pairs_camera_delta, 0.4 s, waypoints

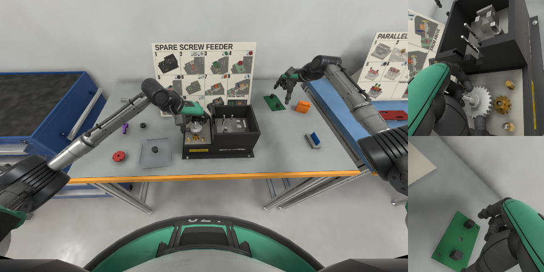R 365 -199 696, 1 59 81, -18 -79 58, 68, tips 15 -9 124, 15 103 125, 6 43 74, -10 40 66, -22 39 59. L -34 -29 565, -2 61 79, -84 42 -34, 25, tips 17 -20 107, 17 -74 107, 6 -45 63, -10 -42 56, -22 -42 51. Base. Head 0 52. Camera 1415, 0 -60 -80

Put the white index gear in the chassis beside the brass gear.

R: position x=+0 y=+0 z=+0 grip=+1 thumb thumb_x=+0 thumb_y=+0 thumb_z=+0 index index_x=+0 index_y=+0 index_z=+0 middle middle_x=+0 middle_y=+0 middle_z=+0 ring ring_x=+0 ring_y=+0 ring_z=+0 little little_x=+0 little_y=+0 little_z=+0 | L: position x=+0 y=+6 z=+9 grip=-15 thumb thumb_x=+0 thumb_y=-7 thumb_z=-2 index index_x=+1 index_y=+6 index_z=-2 middle middle_x=+0 middle_y=+0 middle_z=+0 ring ring_x=+0 ring_y=+0 ring_z=+0 little little_x=+1 little_y=+1 little_z=+1 | base forward=+0 left=+0 turn_left=+0.0
